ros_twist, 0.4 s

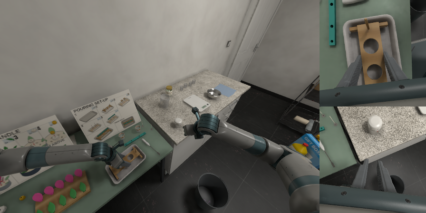R 537 -227 1049, 46 2 -89, 2 -100 -1, 24. L 485 176 885, 21 -26 -94, -78 -63 0, 57. Base. Head -6 41. Camera 140 -9 1638, 75 -7 -66, -10 -100 0

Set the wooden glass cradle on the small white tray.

right_twist: {linear: {x: 0.000, y: 0.000, z: 0.000}, angular: {x: 0.00, y: 0.00, z: 0.00}}
right_gripper: {position: 0.024}
left_twist: {linear: {x: 0.000, y: 0.000, z: -0.013}, angular: {x: 0.00, y: 0.00, z: 0.00}}
left_gripper: {position: 0.070}
cmd_vel: {linear: {x: 0.000, y: 0.000}, angular: {z: 0.000}}
head: {pan: 0.00, tilt: 0.00}
